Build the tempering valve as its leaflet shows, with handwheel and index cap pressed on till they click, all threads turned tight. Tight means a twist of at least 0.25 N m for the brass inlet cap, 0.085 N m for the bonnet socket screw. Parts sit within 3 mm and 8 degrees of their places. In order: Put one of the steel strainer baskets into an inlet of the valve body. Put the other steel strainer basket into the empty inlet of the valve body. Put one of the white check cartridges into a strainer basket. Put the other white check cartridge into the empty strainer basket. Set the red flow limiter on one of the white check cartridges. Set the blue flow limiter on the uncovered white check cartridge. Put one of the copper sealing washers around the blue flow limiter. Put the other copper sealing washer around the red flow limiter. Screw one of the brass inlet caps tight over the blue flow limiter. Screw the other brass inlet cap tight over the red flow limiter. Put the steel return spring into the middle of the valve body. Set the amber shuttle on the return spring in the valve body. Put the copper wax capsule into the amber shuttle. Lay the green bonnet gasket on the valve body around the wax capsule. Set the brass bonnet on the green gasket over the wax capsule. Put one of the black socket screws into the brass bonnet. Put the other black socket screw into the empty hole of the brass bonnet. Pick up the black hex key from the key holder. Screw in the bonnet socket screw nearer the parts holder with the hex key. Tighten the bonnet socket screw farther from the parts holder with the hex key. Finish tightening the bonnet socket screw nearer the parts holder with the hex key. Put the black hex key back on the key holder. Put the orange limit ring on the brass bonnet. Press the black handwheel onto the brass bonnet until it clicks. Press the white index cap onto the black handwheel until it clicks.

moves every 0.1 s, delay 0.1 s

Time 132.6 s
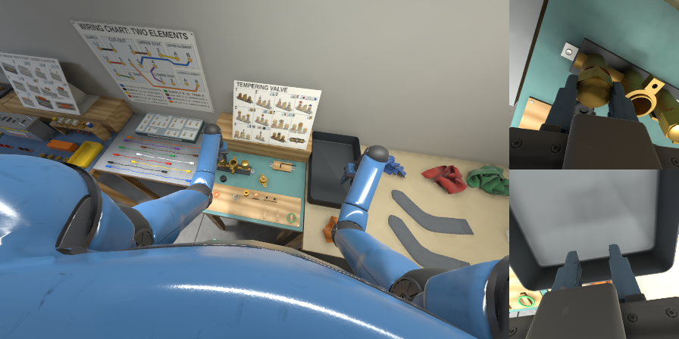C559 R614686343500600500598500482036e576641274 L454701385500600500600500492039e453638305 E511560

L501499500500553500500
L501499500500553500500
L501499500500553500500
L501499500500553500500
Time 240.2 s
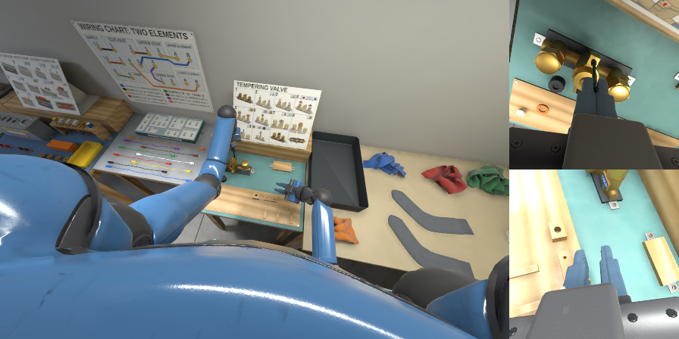C559 R529688338439563548534466588018e557650230 L473680390500600500596500528004e460633312 E511560

L500500500500447500500
L500500499501446500500
L500499499501446500500
L500499500500447500500
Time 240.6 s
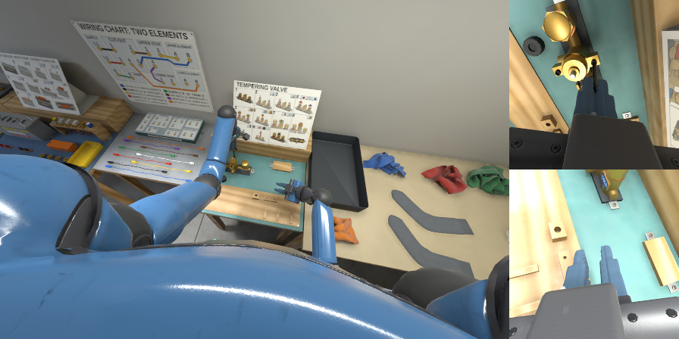C559 R529688338439563548534466588018e557650230 L473680389500600500554500584004e460633311 E511560

L500499500500446500500
L500500500500446500500
L500500500500446500500
L500500500500450500500
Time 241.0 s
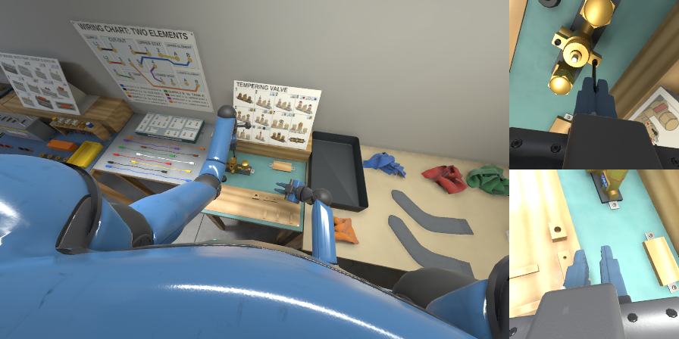C559 R529688338439563548534466588018e557650230 L473680390500600500466500594004e460633312 E511560

L500502500501469500500
L500505500
L500505499
L500504499500500499500
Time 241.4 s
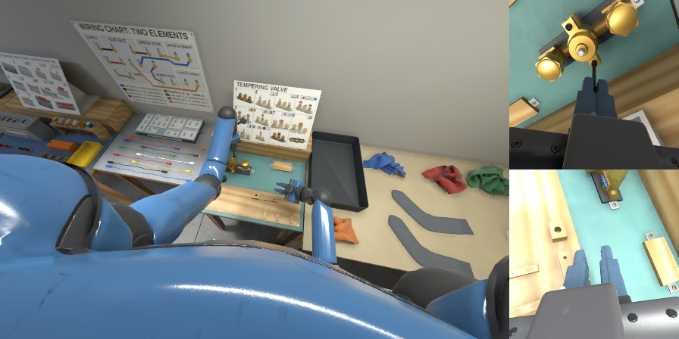C559 R529688338439563548534466588018e557650230 L473681390499600501442499581004e460633311 E511560

hold
hold
L500503500
L500502500
L500500500
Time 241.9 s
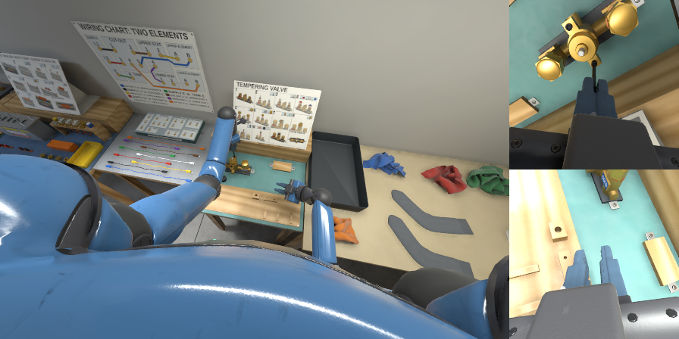C559 R529688338439563548534466588018e557650230 L473681390500600501441499581004e460633312 E511560

L500496500
L501490500
L501487500
L500491499
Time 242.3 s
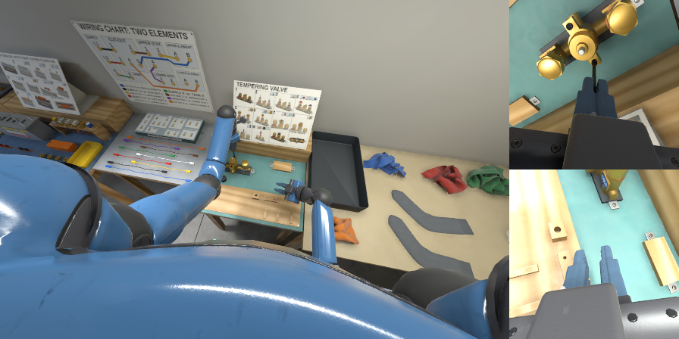C559 R529688337439563548534466588018e557650230 L473679390500600501442500581004e460633311 E511560

hold
hold
hold
L500504500499499500500
